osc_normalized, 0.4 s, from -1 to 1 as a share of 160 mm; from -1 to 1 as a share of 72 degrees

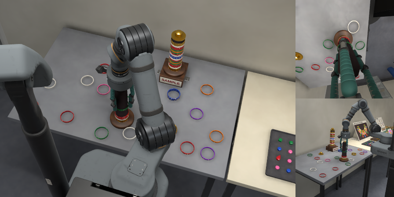R 444 176 120, -1 0 -100, -83 -55 1, 58. Base. Camera -396 -156 1388, 57 15 -81, 29 -96 3

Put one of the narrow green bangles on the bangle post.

[0.002, 0.001, -0.146, 0.000, 0.000, 0.000, -0.19, 0.000, 0.000, 0.000]
